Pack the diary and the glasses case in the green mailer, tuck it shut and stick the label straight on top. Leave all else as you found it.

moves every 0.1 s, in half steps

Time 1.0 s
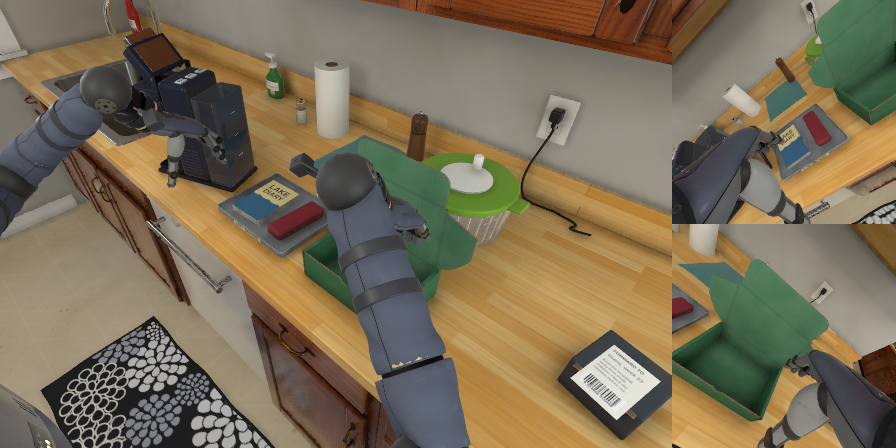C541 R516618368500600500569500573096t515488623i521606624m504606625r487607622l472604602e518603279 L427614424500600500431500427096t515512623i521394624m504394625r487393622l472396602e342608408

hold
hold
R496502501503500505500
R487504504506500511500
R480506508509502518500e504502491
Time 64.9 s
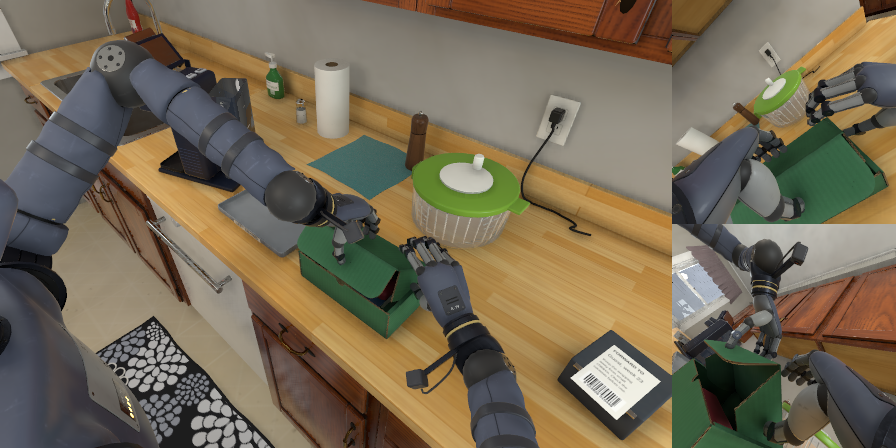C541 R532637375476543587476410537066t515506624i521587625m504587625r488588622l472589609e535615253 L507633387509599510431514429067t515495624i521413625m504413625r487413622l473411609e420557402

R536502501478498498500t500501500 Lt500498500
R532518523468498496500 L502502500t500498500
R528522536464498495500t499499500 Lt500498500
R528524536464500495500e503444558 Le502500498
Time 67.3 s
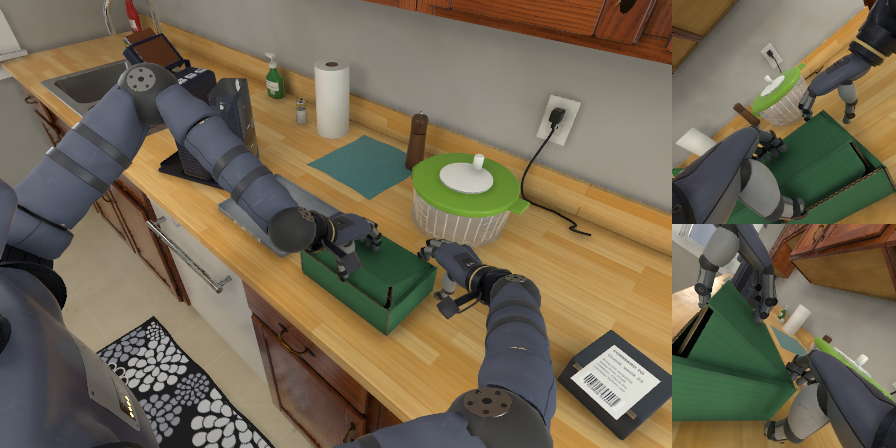C541 R546658390480589540470456585067t515506625i520589626m504588625r488588622l472589609e533597286 L509645390516597517433524429067t514494624i521413625m504412625r487413622l473411609e425566405

Ri504494500
Ri504494500 L500504500i499500500
Lt503492500m500502500
hold
L500502500t503499501i500493500m499496500r500493500l499493497
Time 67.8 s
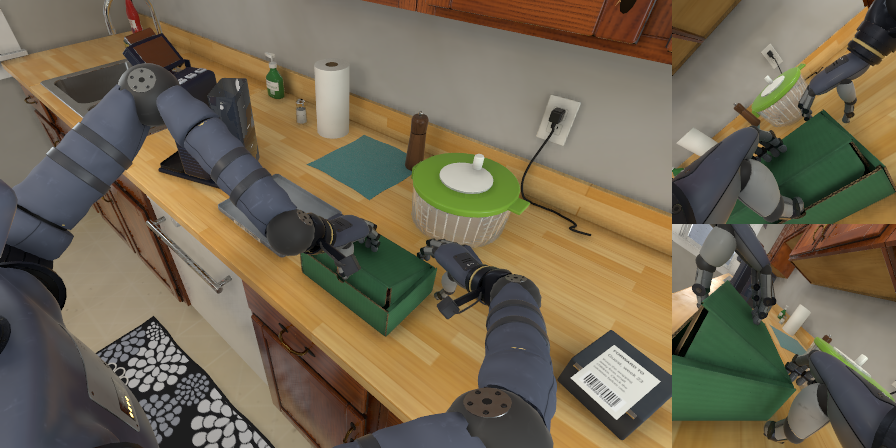C541 R546658390480589540471456585066t515506625i521587625m504588625r488588622l472589609e533597286 L508645389516597518433524430067t514494624i521412625m504411625r487413622l473411609e425566405

L496502499498504502500t503509502i500487500m499486501r500487500l500492497
L495502497t503511501i500487500m499484500r500488500l500492497
L493502495498504502500t502508500m500491500r500493500l500493497
Ri501498500 L491502492498502502500t500505499i500499500m501499500l499494497
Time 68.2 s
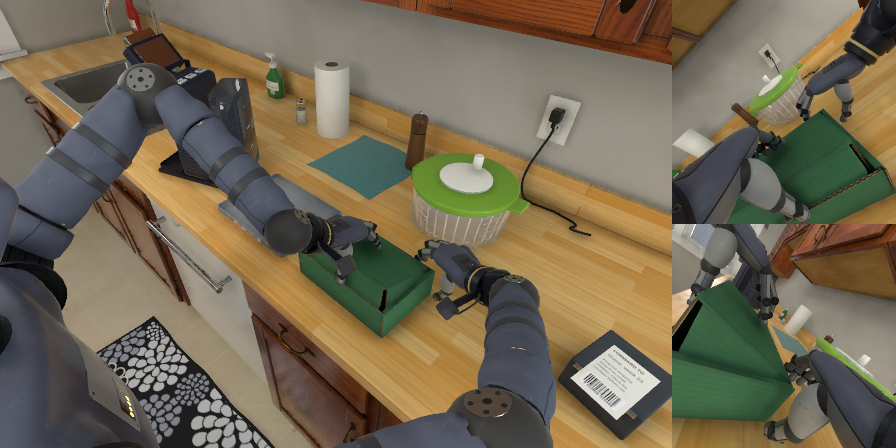C541 R545659389480590540470456584065t515506625i523584626m504588625r488588622l472589609e533598286 L507646389516597516431522431093t517505625i521397625m503396625r487399622l473403606e424566405

Ri501499500 L491504492495500503500t498503499m501502500
R505490495i500501500 L491506492495500505500
R519468485 L493506493495500507500
R531442469500502498500 L495508493493500507500i500502500m500502500
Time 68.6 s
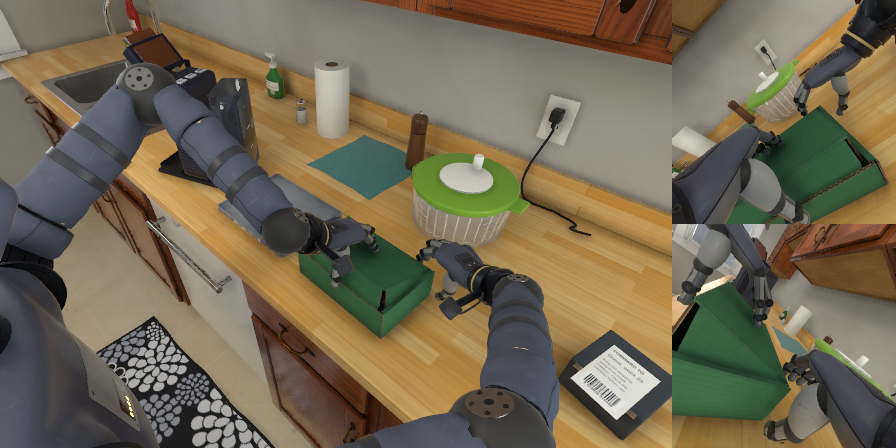C541 R546656388479590539469456584065t515506625i524584626m504588625r488588622l472589609e533596285 L506646387513598513430518431096t515508624i521396625m504395625r487399622l473401605e423566406

R534426450502508498500i498502500 L495512493490500508500i500503501m500504501
R533432437504516499500i498503500 L495514495490500510500i500504501m500505501
R532458433505528497500i498502500 L497514495490500510500i500504501m500506501
R529482436507534497500 L497514495490500510500i500504501m499507501
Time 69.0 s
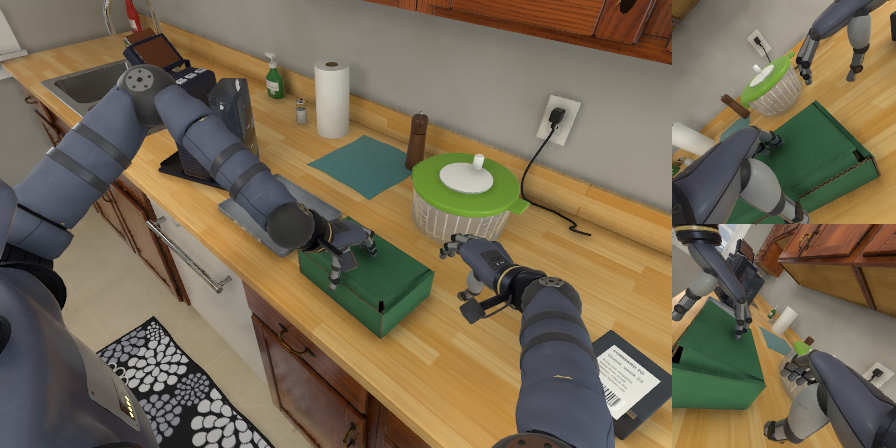C541 R554643376486589544479454586066t515506625i522587626m504588625r488588622l472589609e535587269 L505648386507599507430511430096t515508624i521398625m504395625r487398622l473401605e423568407

R527490438507538497500 L498514498492500509500m500508501
R528492440507538497500 L498514498493500507500i501503501m500508501
R526492440507538495500 L496514497495500505500m500508501
R526494440507538495500 Li501500500
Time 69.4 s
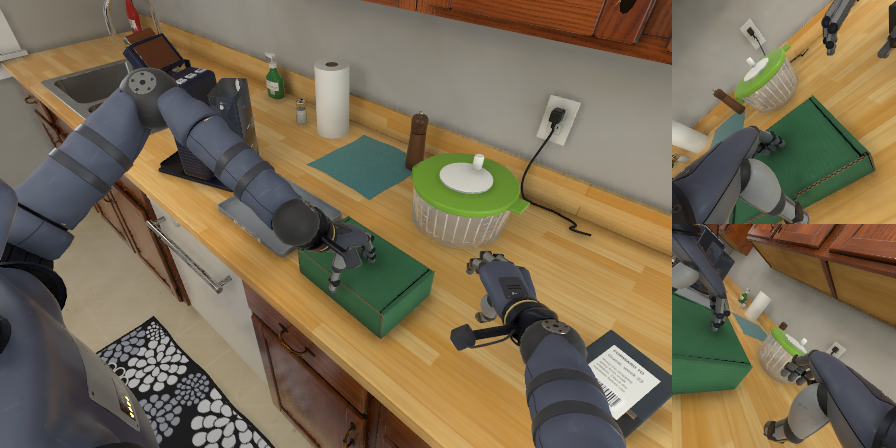C541 R560641363502586550502450586066t515506625i521587626m504588625r488588622l472589609e534585249 L505650386503600504430505429093t515508624i521401626m504398625r487398622l473401605e424569407

R528492440507538495500 L498508500i500498500
R528494440507538497500 L498496500m500506501e498492498
R528494442507538497500 L498466500498502502500e487478495
R528494442507538495500 L499444506498508502500m500502500e473472501
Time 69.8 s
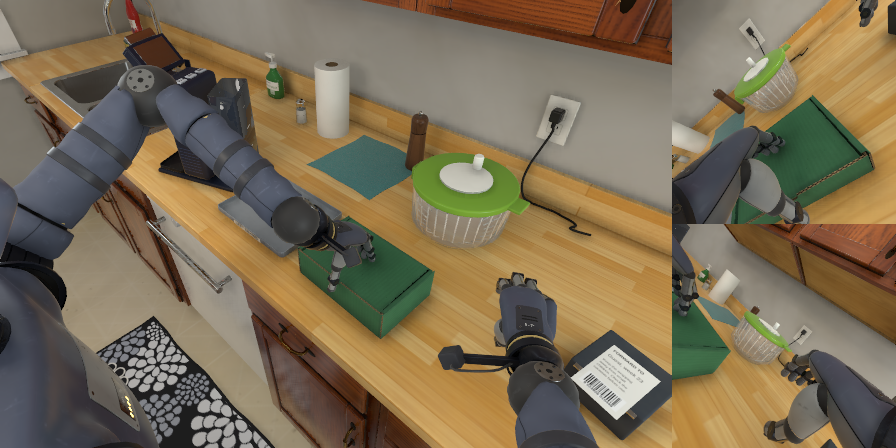C541 R566640352517584552522446581066t515506625i521587626m504588625r488588622l472589609e531588234 L504649386503600503429504429092t515508624i522399626m504403626r487398622l473401605e423567407

R526492442507538495500 L497450518500522502500m500497500e460482515
R526492442507538495500 L495470527500534502500m500495500
R527492444507538495500 L496484532500538502500
R529494445507540497500 L497490534498538500500m500498499
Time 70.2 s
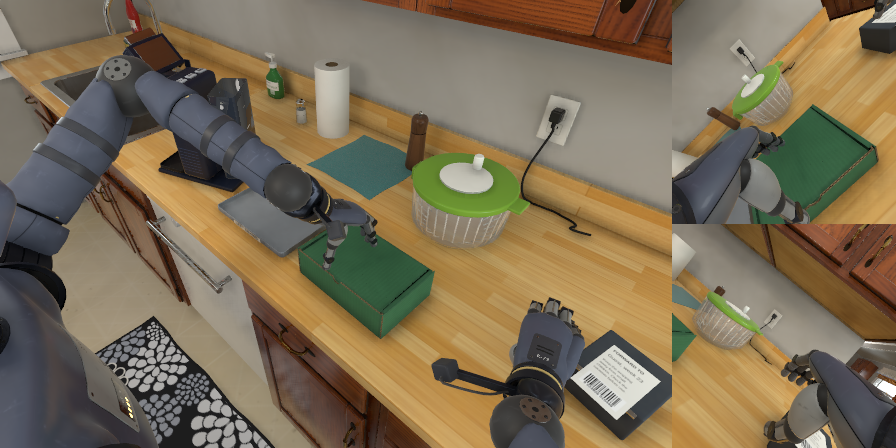C541 R573638338536580549544440567066t515506625i521587626m504588625r488588622l472589609e527594223 L504640391502600502416503446094t515508624i522399626m504399626r487398622l472400605e414565411

R530494443507540497500 L498494532498540500500
R528494442507538495500 L496494530500540500500
R527494444505538495500 L494492529500540500500e466514520
R525494448505536497500 L496490532500540500500
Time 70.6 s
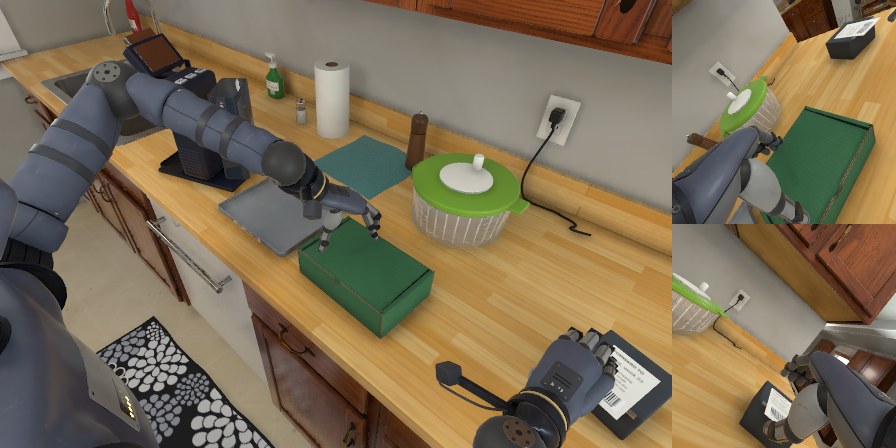C541 R580636325551576540559435549066t515506625i521587626m504588625r488588622l472589609e524597217 L503638397502600501404502473094t515508624i522399626m504399625r487398622l472400605e405569417

R521494457505530497500 L496492532500540502500
R516496471505520497500 L496494532502538502500
R509498487502510498500 L496494532502538500500
L496492532500540500500
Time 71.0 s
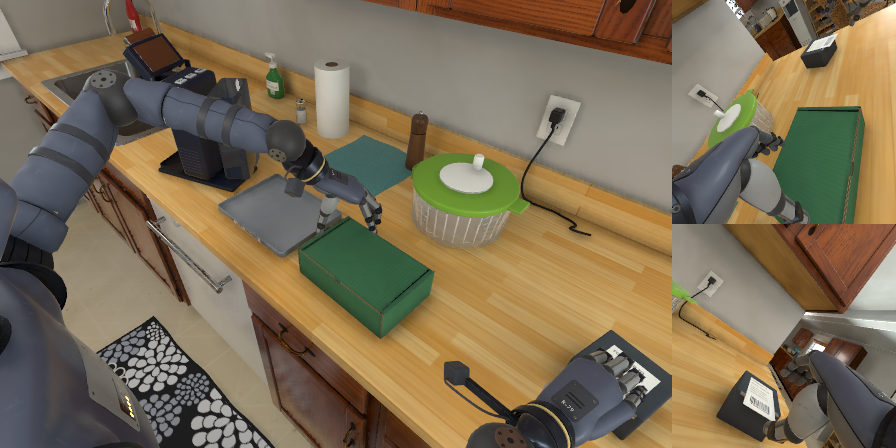C541 R583636318558574534564433537066t515506625i521587626m504588625r488588622l472589609e523598216 L502636404502600501400502501094t515508624i522399626m504399625r487398622l472400605e400575421

L496492532500540502500
L496492532500540502500
L496492530500540500500
L496492530500540500500
